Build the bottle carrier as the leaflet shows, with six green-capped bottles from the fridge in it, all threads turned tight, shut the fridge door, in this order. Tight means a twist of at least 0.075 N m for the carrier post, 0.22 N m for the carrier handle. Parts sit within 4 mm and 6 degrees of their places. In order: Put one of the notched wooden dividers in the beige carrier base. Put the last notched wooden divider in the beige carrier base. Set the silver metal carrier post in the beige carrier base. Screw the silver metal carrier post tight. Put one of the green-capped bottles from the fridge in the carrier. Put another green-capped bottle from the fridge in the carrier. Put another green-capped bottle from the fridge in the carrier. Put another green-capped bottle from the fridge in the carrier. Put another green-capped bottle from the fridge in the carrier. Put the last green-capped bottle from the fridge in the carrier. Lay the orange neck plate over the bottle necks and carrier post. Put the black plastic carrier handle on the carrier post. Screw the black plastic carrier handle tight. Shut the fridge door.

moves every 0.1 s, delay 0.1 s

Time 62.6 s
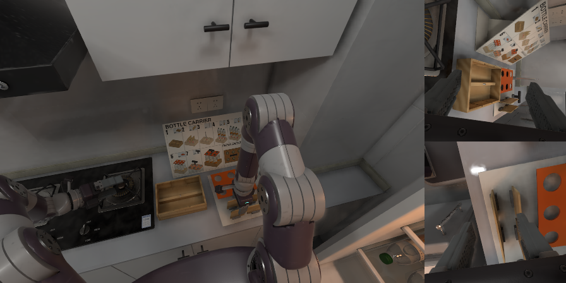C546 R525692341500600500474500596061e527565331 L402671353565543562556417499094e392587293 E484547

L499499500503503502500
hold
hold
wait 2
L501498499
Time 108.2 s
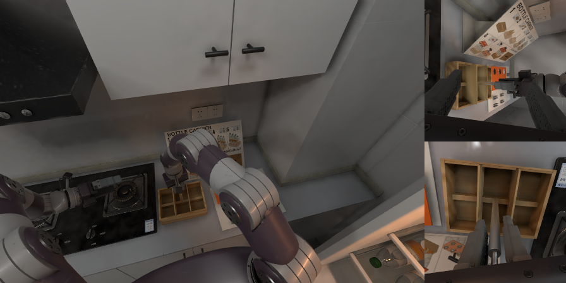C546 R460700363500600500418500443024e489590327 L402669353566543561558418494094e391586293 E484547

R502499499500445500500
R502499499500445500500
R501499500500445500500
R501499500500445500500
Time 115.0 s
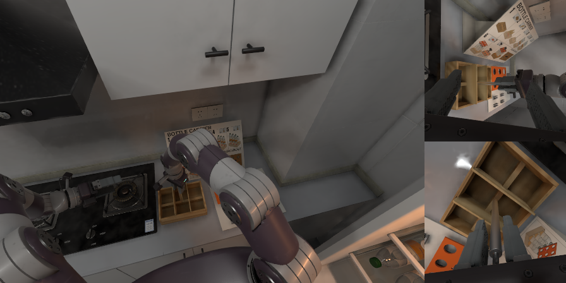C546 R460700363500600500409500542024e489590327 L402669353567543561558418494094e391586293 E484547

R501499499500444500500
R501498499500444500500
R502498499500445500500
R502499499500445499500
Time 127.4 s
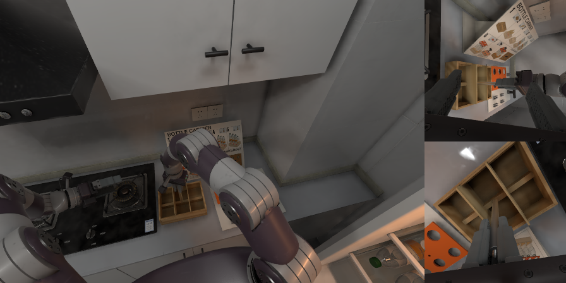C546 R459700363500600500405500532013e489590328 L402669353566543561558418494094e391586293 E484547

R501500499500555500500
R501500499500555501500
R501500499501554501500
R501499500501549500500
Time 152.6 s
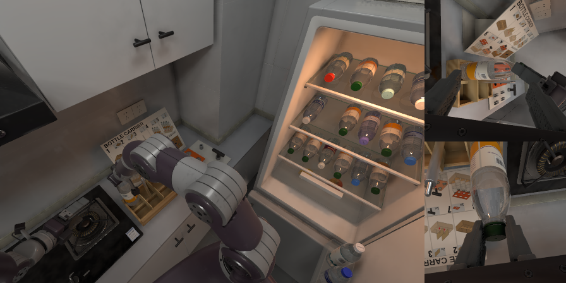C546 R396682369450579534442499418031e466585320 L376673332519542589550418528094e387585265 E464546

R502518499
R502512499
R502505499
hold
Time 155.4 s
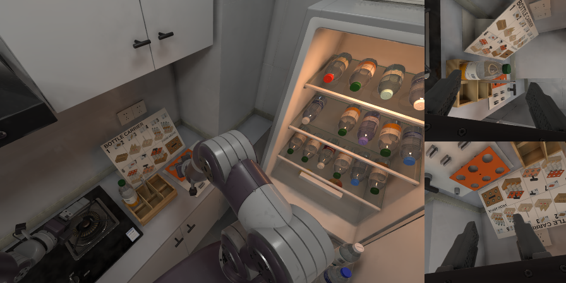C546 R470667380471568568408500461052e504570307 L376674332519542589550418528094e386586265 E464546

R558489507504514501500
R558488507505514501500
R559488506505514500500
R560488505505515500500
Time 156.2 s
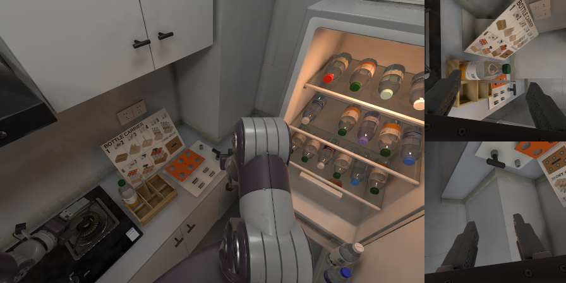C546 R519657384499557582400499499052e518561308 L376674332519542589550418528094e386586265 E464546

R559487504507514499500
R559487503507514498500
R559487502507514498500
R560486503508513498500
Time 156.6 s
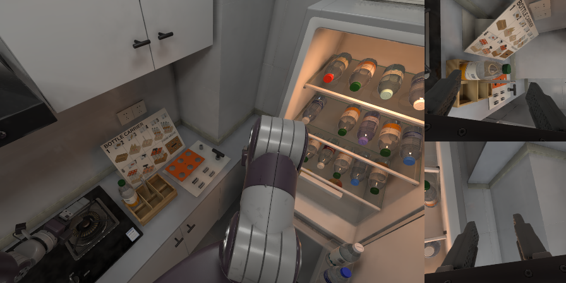C546 R544652386516548586402500518052e524561308 L376674332519542588550418528094e386586265 E464546

R560487503508513498500
R560488502507513497500
R559488502507512497500
R559488503508511496500
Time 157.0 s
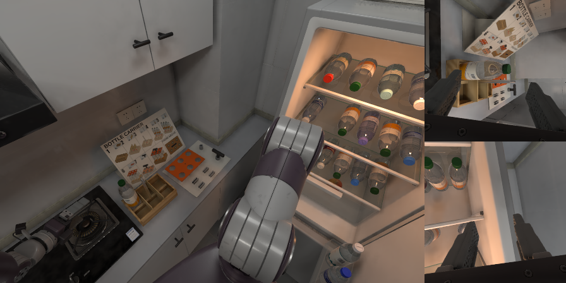C546 R569647387533538587406501535052e532563309 L376674332519542588550418528094e386586265 E464546

R559489503508511496500
R559490503508511496500
R559491504508511496500
R559493504507511495500
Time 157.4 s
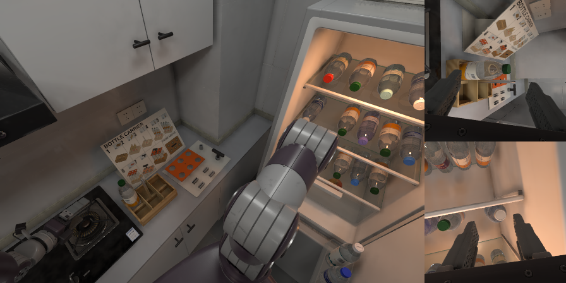C546 R594643389547526584413501549052e541568312 L376674332519542588550418528094e386586265 E464546

R558495504507511495500
R555496504507510496500
R550497504506508496500
R539497502505506496500
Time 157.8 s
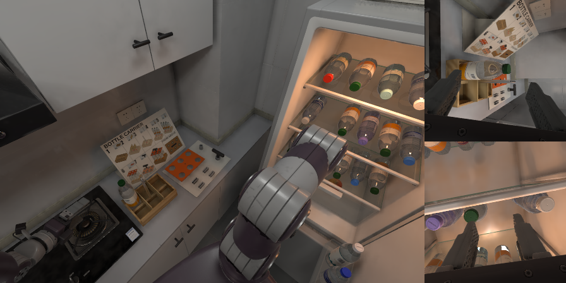C546 R617641392560514579420500560052e551576317 L375674332519543588550418528094e386586265 E464546

R527498500503505497500
R514499499502503499500
R504499498
hold
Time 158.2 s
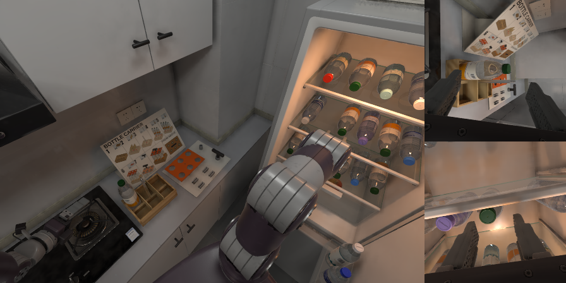C546 R627641393564509576424500564052e557581319 L375674332519543588550418528094e386586265 E464546

hold
hold
hold
R509498503500501500500
R518496508
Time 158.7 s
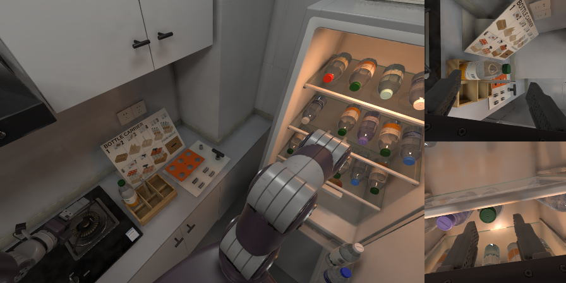C546 R627641393564509576424500565052e557582319 L375674332519543588550418528094e386586265 E464546

R524496512500501500500
R525497514
R522498515500501500500
R518499515
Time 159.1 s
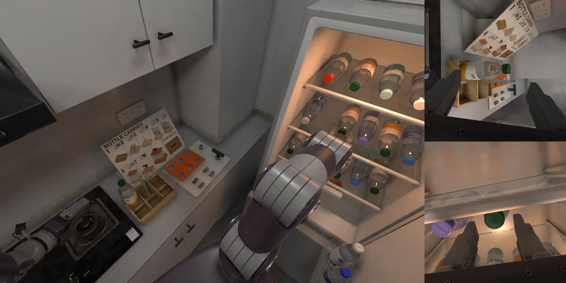C546 R636640398565509575425500566052e561585322 L375674332519543588550418528094e386586265 E464546

R514500514
R510500512
R505499506
R502498501
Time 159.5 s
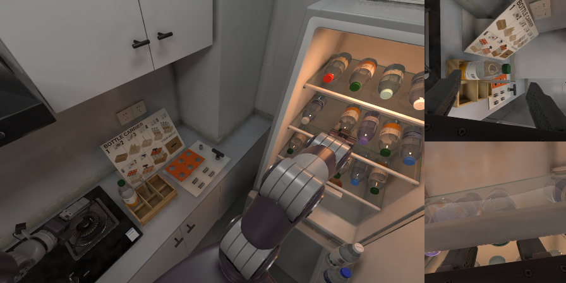C546 R643641404566509575425500566052e565590326 L375674332519543588550418528094e386586265 E464546

hold
R500499498501500500460
R500499498501500500460
R500499498500500500460
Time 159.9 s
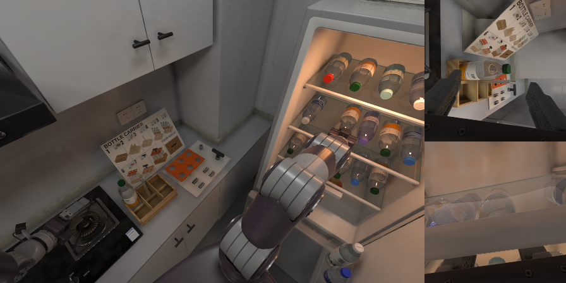C546 R644640405566509575425500566041e565591326 L375674332519543588550418528094e386586265 E464546

R500499499500500500490
R501499499500501500490
R501499499500501500490
R501499498500501500490
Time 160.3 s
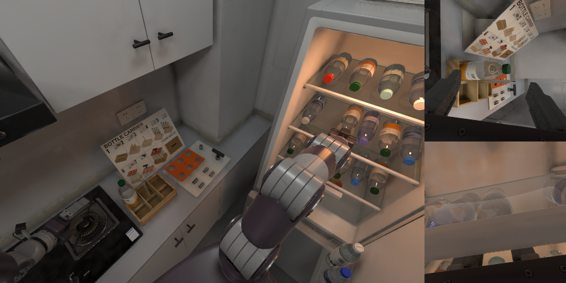C546 R644640405566509575425500566035e565591326 L376674332519543588550418528094e386586265 E464546

R501499498500500500490
hold
hold
hold
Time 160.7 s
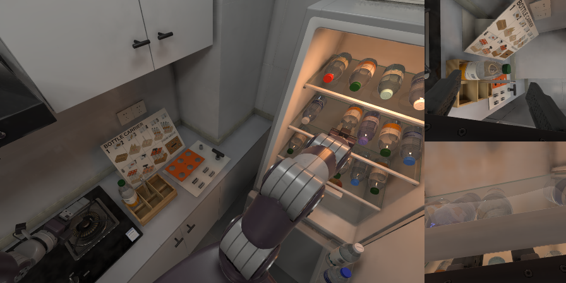C546 R644640405565509575425500566035e565591326 L376674332519543588550418528094e386586265 E464546

R495490493500501500500
R490481487
R486470483500501500500e483474485
R483463479500501500500
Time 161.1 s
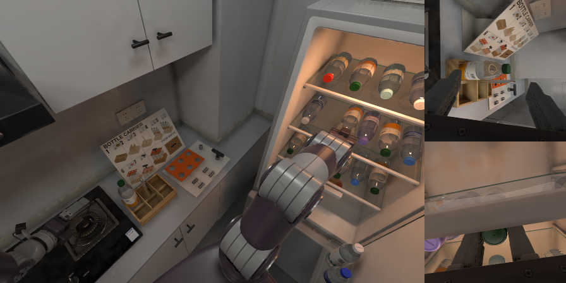C546 R641638402566511574425500566035e562586324 L375674332519543588550419529094e385586264 E464546

R482461478
R483462479501501500490
R484464481501501500490
R484465481500501499490
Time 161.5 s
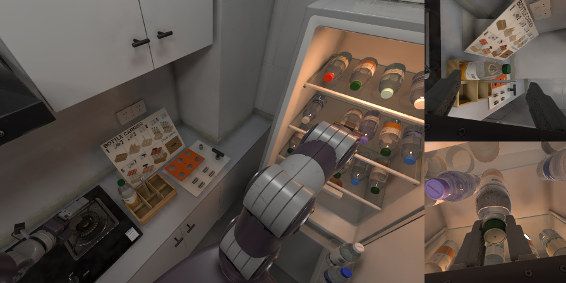C546 R634623394567512573426500567031e554572316 L375673332519543589550418528094e386585265 E464546

R484463480501501499490
R483461479501501499500
R483461479
R483462479501500499500
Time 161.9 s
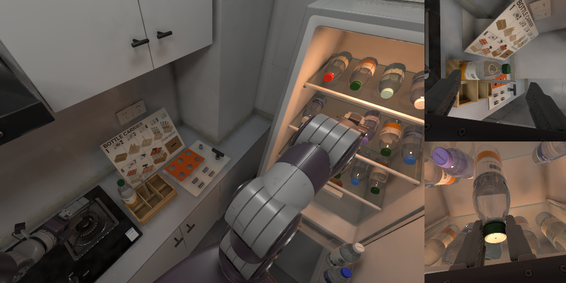C546 R627610386568515572427500569031e544561307 L375673332519543588550418529094e386585265 E464546

R483464478501501500500
R482466477500503500500
R480469475500504500500
R479473474500504501500
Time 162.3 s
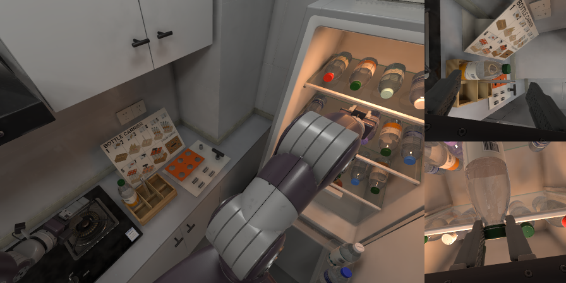C546 R619597377569517570429500570031e533553297 L375673332519543588550418529094e386585265 E464546

R483479478499504501500
R488484485500503500500
R494489492
R498494497
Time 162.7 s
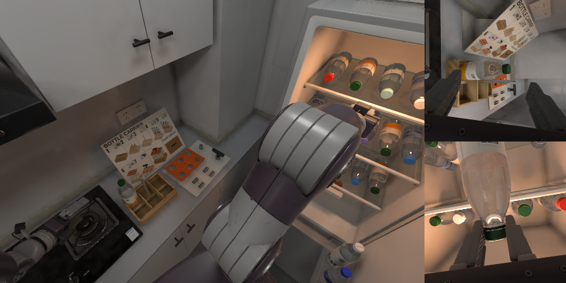C546 R612589369573520566433500574031e524544290 L376673332519543589550418528094e386585265 E464546

hold
hold
hold
hold
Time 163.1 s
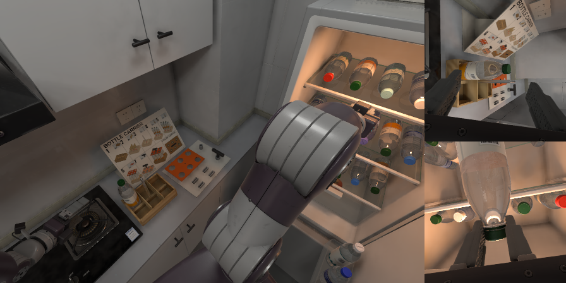C546 R611588368573519566433500574031e523543290 L375673332519543588550418529094e386585265 E464546

R500496497
R500495497
hold
hold
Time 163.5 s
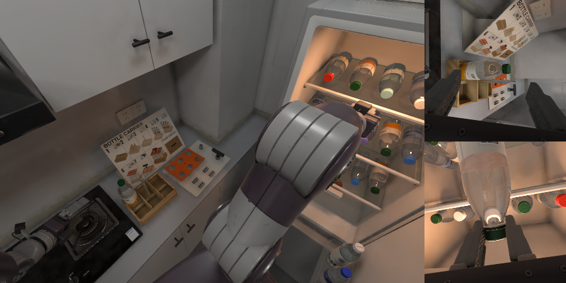C546 R611588368573519566433500574031e523543289 L375673332519543588550418528094e386585265 E464546

hold
R488505502499498500500
R475512507498495502500
R463518512496492504500
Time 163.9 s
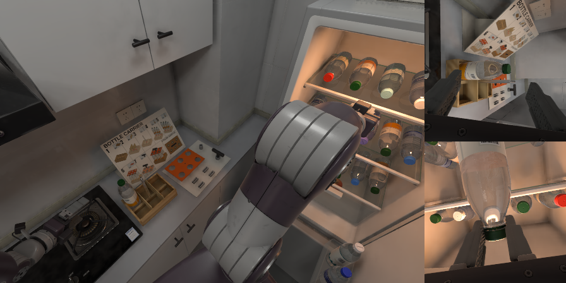C546 R609589369572520566432501573031e523542289 L375673332519543588550418528094e386585265 E464546

R455522515495489504500
R450525516494488504500
R448525515494488504500
R447524513494488504500
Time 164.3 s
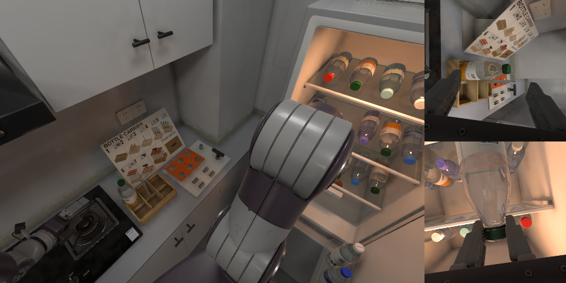C546 R591599375560530574423500563031e521541288 L376673332519543588550418529094e386585265 E464546

R446523512494487503500
R445522511495486502500
R445521510495486502500
R444521510495486502500
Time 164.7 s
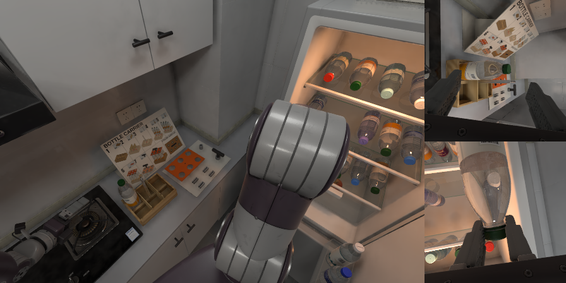C546 R568609382544540580412500548031e519541288 L376673332519543588550418529094e386585265 E464546

R444521509495486502500
R444520508495485501500
R444518508496485500500
R443517508497485500500
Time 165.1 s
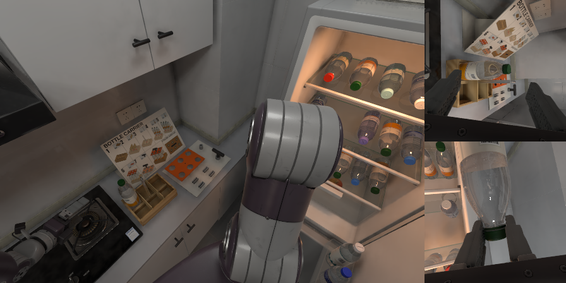C546 R545619387527547584405500530031e519541290 L376673332519543588550418529094e386585265 E464546

R443518507498485500500
R443517506498485500500
R443517506498485500500
R442516505498486500500
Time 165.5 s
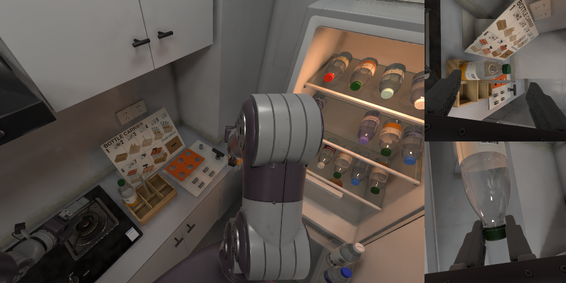C546 R520627391509550586400501509031e517543298 L376673332519543588550418529094e386585265 E464546

R442515505499486500500
R443515504500485500500
R443516503500485500500
R443515502500486500500
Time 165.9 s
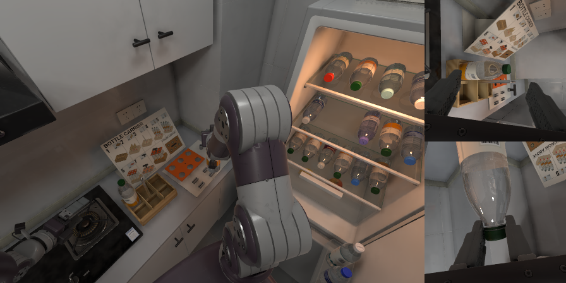C546 R496635394491552585401501489031e511547307 L376673332519543588550418529094e387585265 E464546

R443515502501486499500
R443515501502486500500
R443515500501487500500
R443515500501487500500
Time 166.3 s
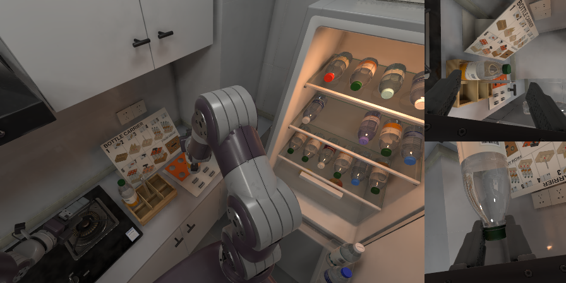C546 R471642396475551582405501470031e501553316 L376673332519543588550418529094e387585265 E464546

R443514499502487501500
R444515498502487501500
R444515497502487501500
R444515496502487501500
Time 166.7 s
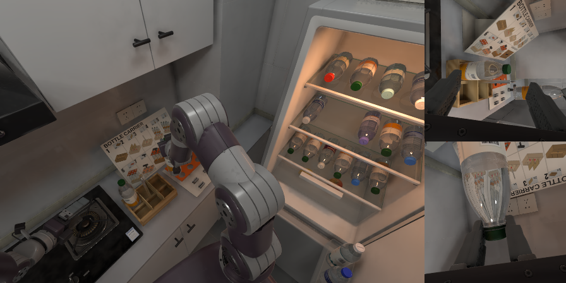C546 R446650397460549577412501453031e490561322 L376673332519543588550418529094e387585265 E464546

R444515495502487501500
R445516493502488501500
R446516492502488501500
R449515490501488501500
